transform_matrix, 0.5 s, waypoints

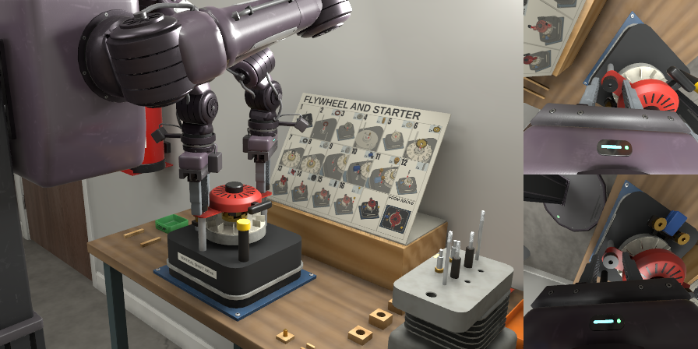R 324 -3 203, 0 0 -100, 85 53 0, 40. L 511 -4 204, 0 1 -100, -85 -53 0, 40. Base. Camera -332 -818 598, 68 66 -30, 70 -72 0
right matrix: -0.531 0.848 -0.001 0.324 0.848 0.531 0.004 -0.003 0.004 0.002 -1.000 0.203; gripper: 0.040
left matrix: 0.530 -0.848 0.000 0.511 -0.848 -0.530 0.005 -0.004 -0.004 -0.003 -1.000 0.204; gripper: 0.040
base: 0.000 0.000 0.000

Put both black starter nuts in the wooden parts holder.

right matrix: 0.589 0.808 0.001 0.324 0.808 -0.589 -0.003 -0.003 -0.002 0.003 -1.000 0.203
left matrix: -0.581 -0.814 0.004 0.511 -0.814 0.581 0.003 -0.004 -0.005 -0.002 -1.000 0.203
